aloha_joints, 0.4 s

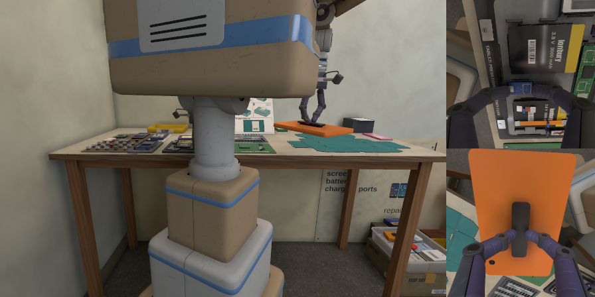R joints 112 19 -116 117 -64 9 36, 333 -166 939, 0 0 -100, -87 50 0, 10, tips 0 -13 144, 0 14 145. L joints 85 32 -118 129 -68 -24 34, 240 233 814, 0 0 -100, 86 51 0, 28, tips 0 23 130, 0 -22 131. Torso joints 523. Base. Camera -453 -287 1029, 84 48 -25, 50 -87 1
[1.476, 0.557, -2.061, 2.251, -1.188, -0.412, 0.601, 0.22, 0.000, 0.023, 0.130, 0.000, -0.022, 0.131, 1.949, 0.325, -2.027, 2.040, -1.122, 0.153, 0.627, 0.08, 0.000, -0.013, 0.144, 0.000, 0.014, 0.145, 0.523, 0.000, 0.000, 0.000]

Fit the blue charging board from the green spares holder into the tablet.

[1.474, 0.566, -2.062, 2.250, -1.185, -0.415, 0.591, 0.10, 0.000, 0.015, 0.126, 0.000, -0.010, 0.125, 1.949, 0.325, -2.026, 2.041, -1.122, 0.154, 0.627, 0.00, 0.000, 0.023, 0.119, 0.000, -0.035, 0.103, 0.523, 0.000, 0.000, 0.000]
